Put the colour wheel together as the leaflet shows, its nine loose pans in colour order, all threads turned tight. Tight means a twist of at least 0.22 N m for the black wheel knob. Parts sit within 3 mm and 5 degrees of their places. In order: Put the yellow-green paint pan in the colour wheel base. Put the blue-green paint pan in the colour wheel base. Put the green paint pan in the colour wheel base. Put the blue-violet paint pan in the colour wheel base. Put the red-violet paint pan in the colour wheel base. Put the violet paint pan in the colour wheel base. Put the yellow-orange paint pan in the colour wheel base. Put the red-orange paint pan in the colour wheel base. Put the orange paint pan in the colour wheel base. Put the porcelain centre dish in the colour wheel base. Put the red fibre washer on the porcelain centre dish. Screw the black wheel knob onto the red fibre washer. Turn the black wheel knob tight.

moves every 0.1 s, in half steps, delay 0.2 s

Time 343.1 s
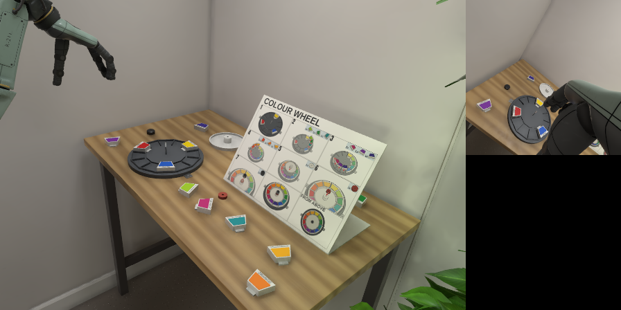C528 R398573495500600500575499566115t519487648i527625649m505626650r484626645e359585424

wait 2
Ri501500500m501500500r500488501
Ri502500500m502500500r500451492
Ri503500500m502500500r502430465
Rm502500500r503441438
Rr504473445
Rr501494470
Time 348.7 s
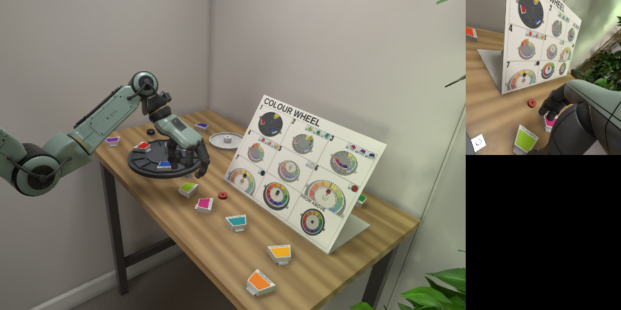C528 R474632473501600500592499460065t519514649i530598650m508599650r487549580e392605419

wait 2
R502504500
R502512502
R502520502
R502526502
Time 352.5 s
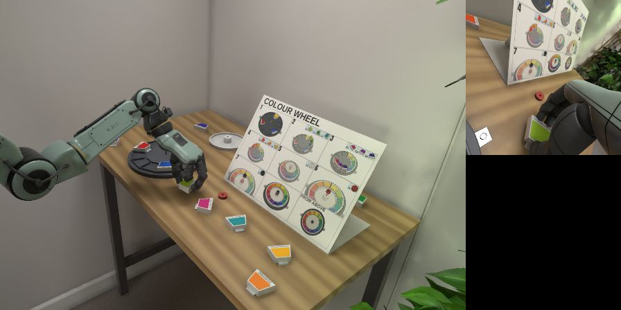C528 R474641474501600499592499460035t519528649i531582650m509582650r487549573e391606418

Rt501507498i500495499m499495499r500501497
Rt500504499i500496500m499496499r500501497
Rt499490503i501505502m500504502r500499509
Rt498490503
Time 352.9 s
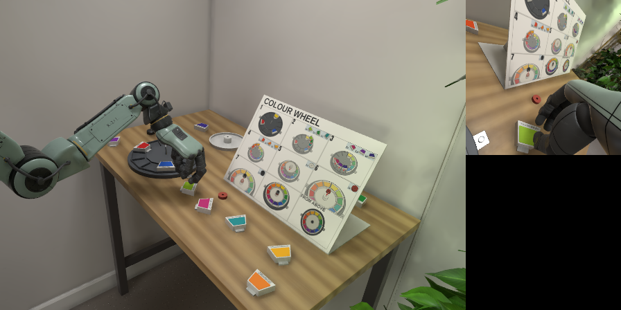C528 R474638474501600499592499460009t521544645i530572648m508573648r487550570e392606418

Rt499491503r500499509
R500498500t500496501i500503500m500502501
R500490500t500494500i500505500m500505500
R500482500t500492500i500508500m500508500
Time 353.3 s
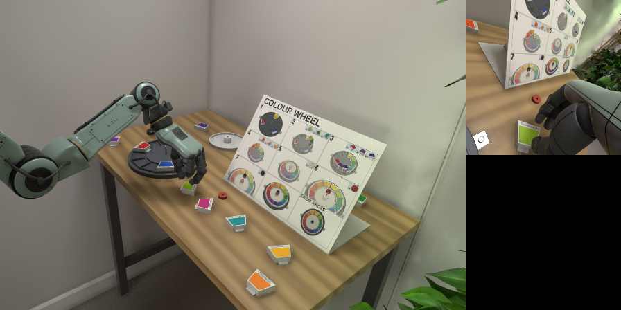C528 R474638474501600499592499460024t519534649i531578650m508578650r487549579e392606418

Rt500490500i500510500m500510500
Rt500489500i500511500m500511500
R500500500t500489500i500511500m500511500
Rt500490500i500510500m500510500
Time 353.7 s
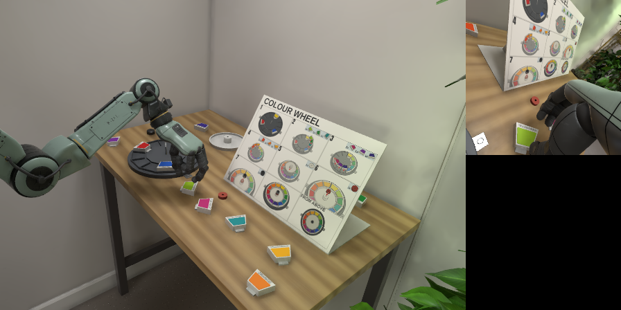C528 R474636474501600499592499460046t519524649i531589650m508589650r487549579e392606419

Ri500506500
hold
hold
R500484502500488500500t500498500i500501500m500501500
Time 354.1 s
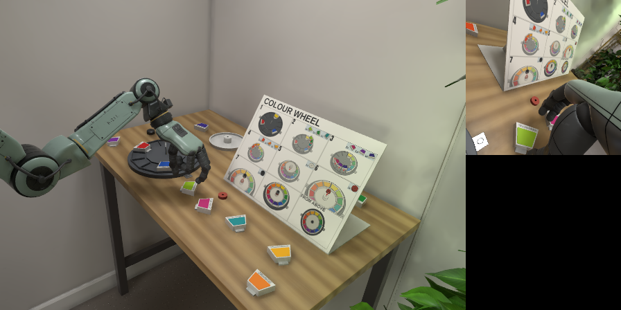C528 R474636474501600499592499460065t519514649i531598650m508599650r487549579e392605419

R502474506500476500500t500495500i500505500m500504500
R505488508502466500500t500492500i500508500m500508500
R505510510502460500500t500492500i500508500m500509500
R503526508500472500500t500494500m500506500
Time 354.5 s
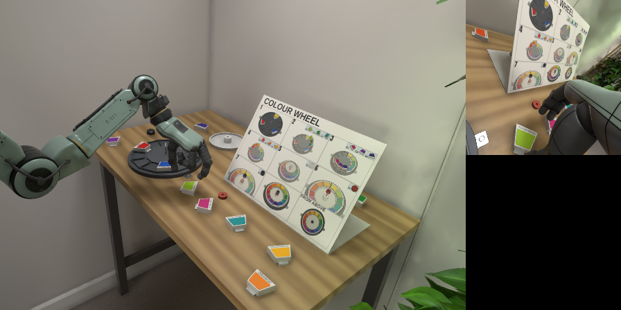C528 R475632475501600499596499472071t519511649i531601650m508601650r487549579e392606418

R500534502500488500500
R500524500
hold
hold
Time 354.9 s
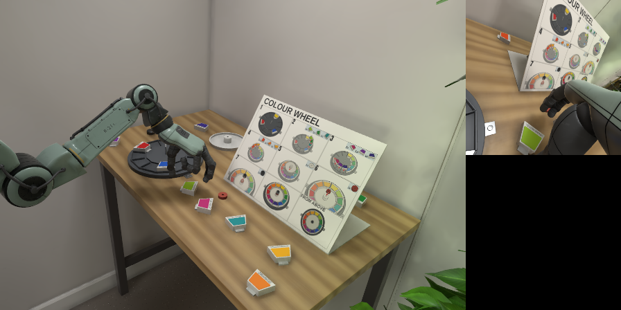C528 R475638476501600499599499489085t519504649i531608650m508608650r487549579e390609414

R502512500502502500500t500502500i500498500m500498500
R502526502t500505500i500495500m500495500
R500534500t500509500i500492500m500491500
R500532500t500511500i500490500m500490500
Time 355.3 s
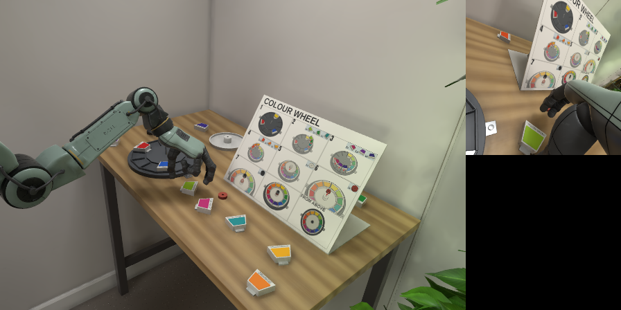C528 R475640476501600500599499488083t519505649i531607650m508607650r487549579e390609413

R500524500t500511500i500489500m500489500
R500514500t500510500i500489500m500489500
R500506500t500509500i500489500m500489500
R500502500t500509500i500489500m500489500
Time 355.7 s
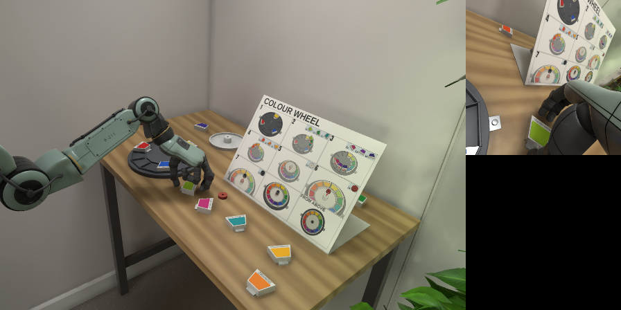C528 R475646476501600500599499488058t519517649i531594650m508595650r487549579e389610412

Rt500509500i500489500m500489500
Rt500510500i500495500m500495500
Rt500500499i500499500m500499500
Rt501505499i499497499m500498499r500500499
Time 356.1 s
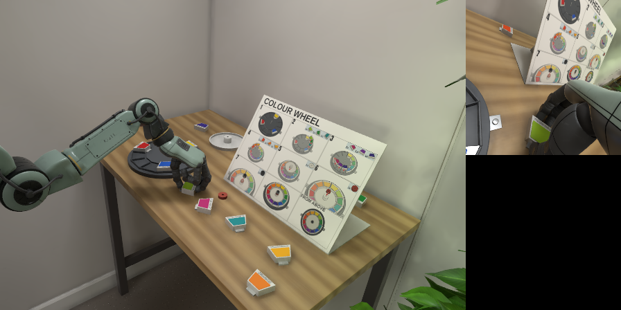C528 R475647476501600500599499488037t519526649i531582650m508582650r487549579e389610412

R500496500t501511497i499494498m500494497r500500496
R500488500t501515497i499492498m500493497
R500476500i499493498r500500496
R500470500t501516497i499491498m499492498r500500497
R500466500r500500497
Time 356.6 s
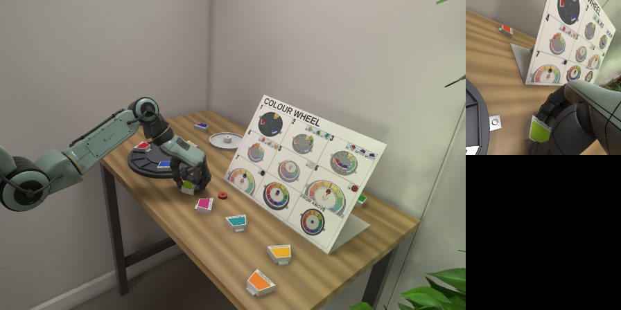C528 R475646476501600501599499488035t519527649i531581650m508582649r487549576e389610412

R500468500r500500497
R500480500m500493498r500501497
hold
Rr500501497
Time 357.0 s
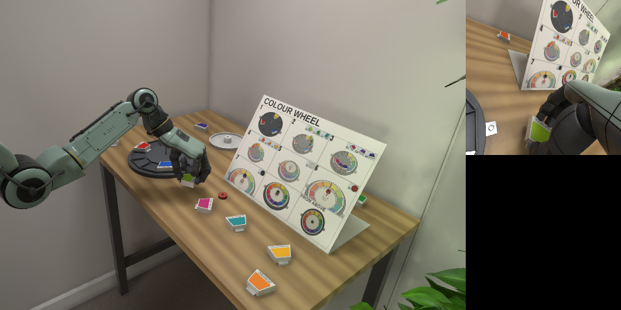C528 R475639476501600501599499488035t519527649i531581650m508581650r487549572e390609413

hold
R500496504
R500482522500496498500r499502499
R499470544500492496500
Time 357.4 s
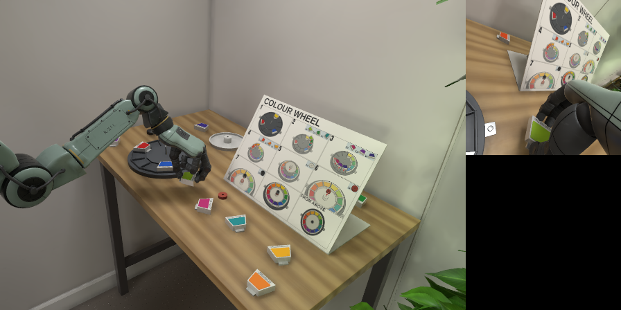C528 R475638476501600500599499488035t519527649i531581650m508581650r487550569e390609414

R497474568500490494500
R494486589499488492500
R495490605499484490500
R496490615499482490500
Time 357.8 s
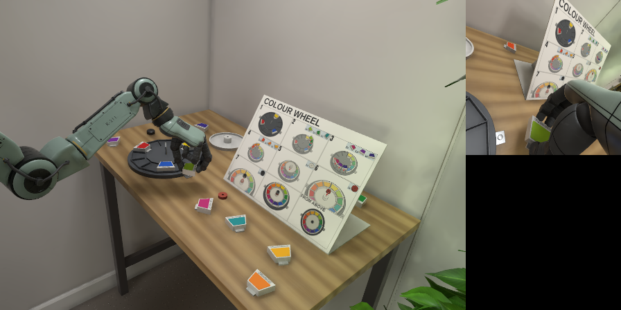C528 R475633487504600500600496494035t519527649i531581650m508581650r486552568e392604422

R494492617501482490500
R494494615503482488500
R493502601503482488500
R496510579503486490500
